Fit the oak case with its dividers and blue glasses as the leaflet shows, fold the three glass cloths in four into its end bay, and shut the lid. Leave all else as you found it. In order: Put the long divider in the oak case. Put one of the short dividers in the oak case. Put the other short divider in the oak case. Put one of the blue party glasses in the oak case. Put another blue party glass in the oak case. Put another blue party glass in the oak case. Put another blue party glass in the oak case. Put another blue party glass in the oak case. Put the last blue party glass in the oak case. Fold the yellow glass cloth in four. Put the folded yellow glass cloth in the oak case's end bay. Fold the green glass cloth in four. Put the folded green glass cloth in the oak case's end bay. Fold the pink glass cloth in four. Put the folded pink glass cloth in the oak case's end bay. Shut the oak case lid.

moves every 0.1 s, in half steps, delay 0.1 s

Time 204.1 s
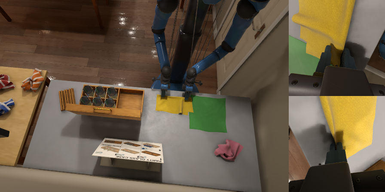C567 R537854399495587451491451414002e525774501 L582854395495587450509550586026e650780467

L501476512
L501472512500500500504
L500472509503496499500
L500474504506490501506
L497480494512484504500
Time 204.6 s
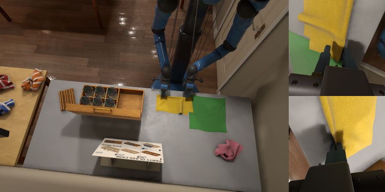C567 R537854399495587451491450414002e525774501 L583847398496587451507549587032e652779467

L496488482516478504500
L494492477518472505500
L494494477520470506503
L492492477520472506500
L492492477520472506500
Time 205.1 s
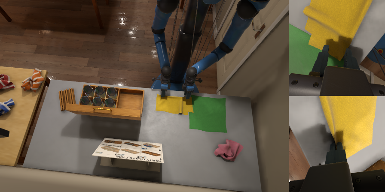C567 R536854399495587451491451414002e525774501 L581844393501594466483534593035e642780462

L493492478520470506500
L493492478520472506500
L492492477520472506500
L492490477518472505504
L492490477518472505500
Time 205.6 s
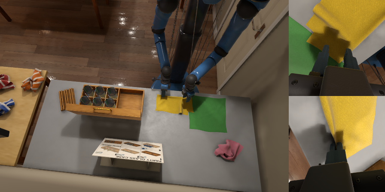C567 R537854399495587451491451414002e525774501 L579841387503599484457515589035e632780453

L492490477520470506505
L492492477518470505500
L491496479513470505506
L491500479507468504500
L493502480502466501500
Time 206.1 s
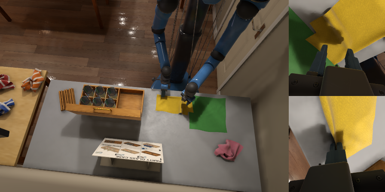C567 R537854399495587451491451414002e525774501 L577840381500600500433500574041e626778443

L493504480500466500500
L493506480500466500500
L492504477500466500500
L493504480500466500503
L493504480500466500500
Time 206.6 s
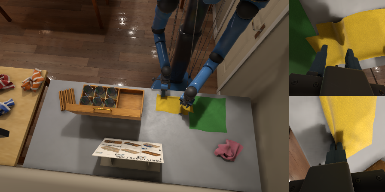C567 R537854399495587451491451414002e525774501 L574841375500600500413500549041e622777438

L494506481500468500500
L493504483499472502500
L494504486499474502500
L493502487500476500500
L495502488500480500500
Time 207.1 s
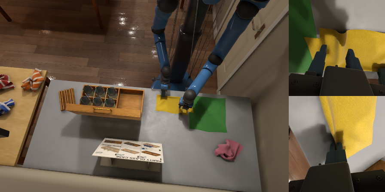C567 R537854399495587451491451414002e525774501 L573842370500600500402500522044e620775434

L496502491500486500500
L498502495500490500500
L498500495498492499500
hold
L500500500500498500500
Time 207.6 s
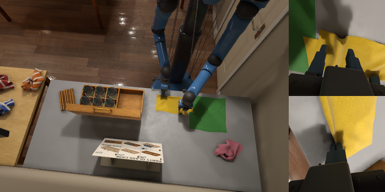C567 R537854399495587451491451414002e525774501 L572843368500600500401500511044e619774432

hold
hold
L499506497
L497516496
L497526496
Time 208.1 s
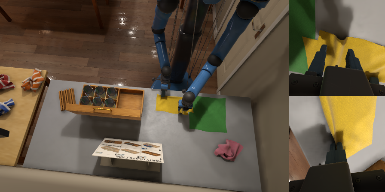C567 R537854399495587451491451414002e525774501 L571845368500600500401500510044e618774431

L496532495500500500497
L496534495
L496534495
L496528495
L497518496
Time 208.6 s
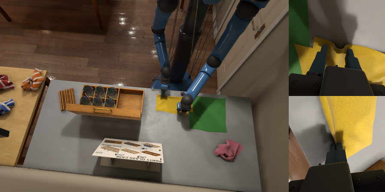C567 R537854399495587451491451414002e525774501 L570854366500600500400500510041e616772428

L498508499
hold
L500500500
hold
L500500500499500502460
hold
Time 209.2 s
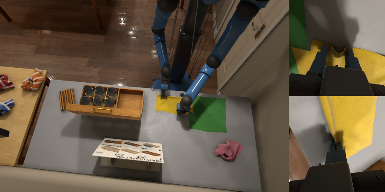C567 R537854399495587451491451414002e525774501 L570855366500600500401500510041e615772428

L502500501500500500500
hold
hold
hold
hold
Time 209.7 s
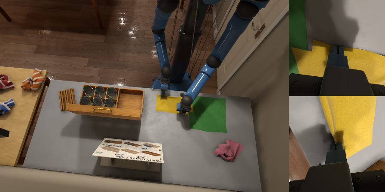C567 R537854399495587451491451414002e525774501 L570855366500600500400500510002e616772428

hold
L500498500
L501496503
L503494504
L504492505
L507492508
L508492511
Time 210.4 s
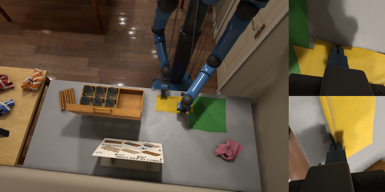C567 R537854399495587451491451414002e525774501 L571853367500600500401500510002e617773430

L509496514
L509498514
L510500515
L510500515
L509502512
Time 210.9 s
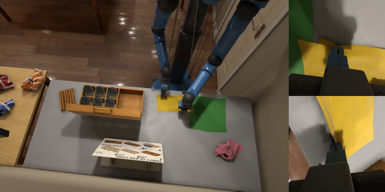C567 R537854399495587451491451414002e525774501 L574853371500600500401500510002e620775434

L508504511
L505504507
L504506505
L502508501
hold
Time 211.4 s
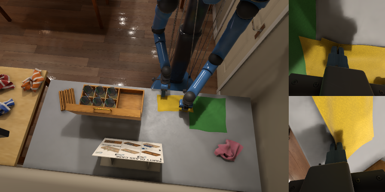C567 R537854399495587451491451414002e525774501 L575854373500600500401500510002e621776435

L500502500
hold
hold
hold
hold
L500502500
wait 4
L500502500
L501502498500500500510
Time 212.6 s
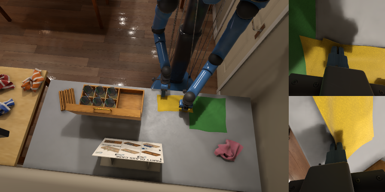C567 R537854399495587451491451414002e525774501 L575855373500600500401500510002e621776435

L505500498500500500507
L507500499500500500514
L509502500
L509500500500500500515
L509500500
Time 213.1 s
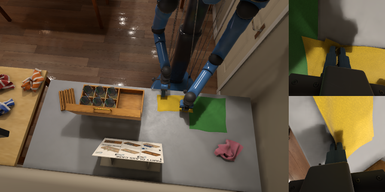C567 R537854399495587451491451414002e525774501 L577855372500600500400500510011e622776436

L509500500500500500514
L510500499
L510498499500500500508
L509500500
L507502499500500500508
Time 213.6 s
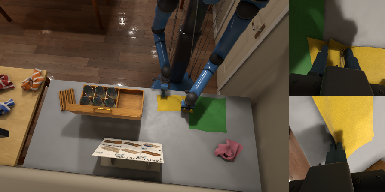C567 R537854399495587451491451414002e525774501 L579855372500600500400500510040e623776437

L508502498
L510502499
hold
L502502501
hold
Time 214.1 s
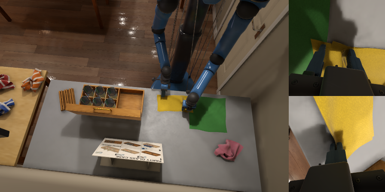C567 R537854399495587451491451414002e525774501 L581856372499600500400499510048e624777437

hold
R500500500500500500524 L500500500
hold
hold
hold
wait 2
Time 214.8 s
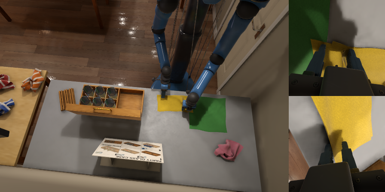C567 R537854399495587450491450414025e525774501 L581856372499600500400499510048e624777437

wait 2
R501502507 L500498500
R501498507 L500494500
R501492510 L500488500
R501484510500500500503 L501484503
R501476512 L501478503
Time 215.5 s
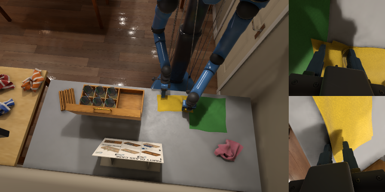C567 R537853400495587451491450414026e524774503 L581854372499600500401499510048e624777437

R501472512500500500504 L500472500
R502472513503504499500 L503468499500502500500
R504474509505508498505 L508466498500506500500
R505480498509514496500 L522470498500512500500
R507488490513522493500 L538474498501520498500
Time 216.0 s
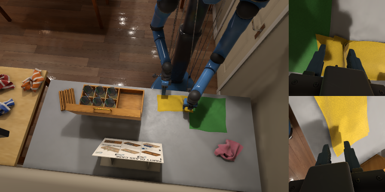C567 R537846403494588453487453413031e522773505 L582846372499600500401499513048e626778439

R510492485516526491500 L548476496501526498500
R511492483518528492503 L552476496500528500500
R510492485518530492500 L554478497500530500500
R510492485518530492500 L554478497501530498500
R510492485519528490500 L552478496501530498500
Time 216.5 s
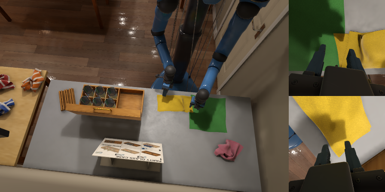C567 R540843399492595469461469414034e525777492 L596839371499600500408499538048e631779443

R510490485519528490503 L552478496501530498500
R510490485518528492500 L552476496501530498500
R510492485518528492500 L554476497500530500500
R510492485518530492500 L554478497498530499500
R513490484516530491503 L554478497499530497500
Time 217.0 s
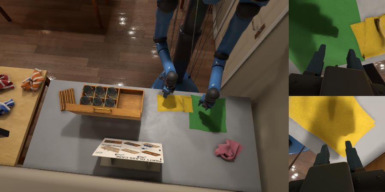C567 R543841395495599488436488424037e529780479 L611833370499600500422499563048e635780446

R514492487516528491500 L552476496501528498500
R516494488514530491500 L552476496501528498500
R520500488507532495500 L549482497500530500500
R523504487503534499500 L546488495500530500500
R526508489502534501500 L540496494501530498500
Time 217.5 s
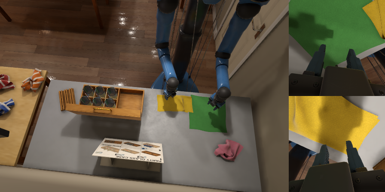C567 R547840391500600500416500445040e531781469 L625827369500600500443500582048e637780447

R526508489500534500503 L534502491501532498500
R527508487498534499500 L533508490500532500500
R527508487500534500504 L532508492500530500500
R526508489500536500500 L532506492498530499500
R525508491500536500500 L533506490498530499500
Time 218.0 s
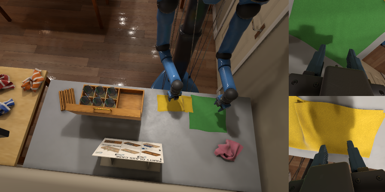C567 R555842388499600500403500476044e533780464 L634829366500600500470500595048e638780445

R524508490500532500500 L532506492501530498500
R522510489500528500500 L529506493501528498500
R515518492498520499500 L526506494500526500500
R509526496498512499500 L522506493500522500500
R504532500501506498500 L519504494500518500500
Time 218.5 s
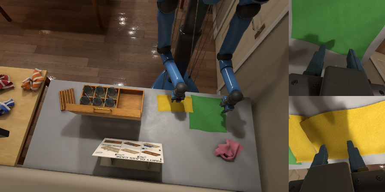C567 R560846385500600500400500501044e534780460 L642830364500600500496500600048e639779443

R500530500 L516502495500516500500
R499526502 L514502496500512500500
R500520500 L510502499498510499500
R500512500 L507502499
R500506500 L504500500500504500500
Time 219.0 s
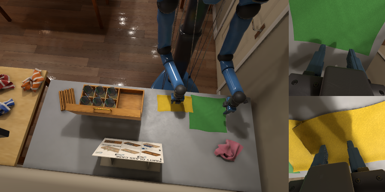C567 R560854385500600501400500503044e535780459 L646831363500600500509500600048e640779443

hold
R500500500 L500500500
hold
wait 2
R500502500
hold
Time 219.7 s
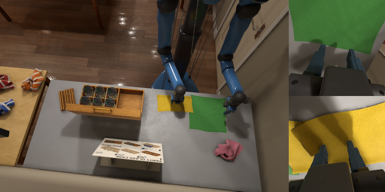C567 R560854385500600500400500503044e535780459 L646831363500600500510500599048e640779442

R500502500
R500504500
hold
R499502502
R499504502
